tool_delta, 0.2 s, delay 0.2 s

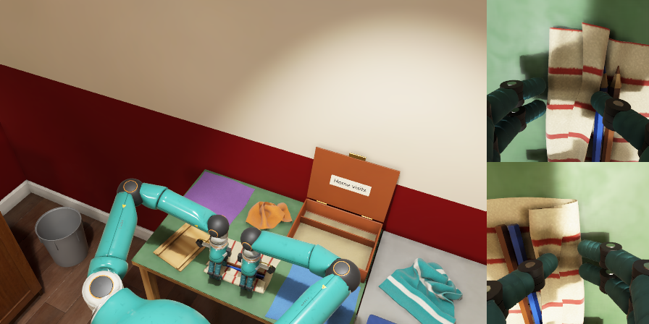R 30 1303 846, 0 100 0, -39 0 -92, 18, tips 0 -18 145, 12 17 147, -12 17 146. L -75 1304 897, 1 100 0, 40 0 92, 40, tips 0 29 146, 12 -27 147, -12 -27 147. Base. Camera 1336, 0 66 75, 100 0 0

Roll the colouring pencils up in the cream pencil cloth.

R500478478500500501491t500506499i500495499m500496500 L496503479500500500553t500526499i500474500m500473500
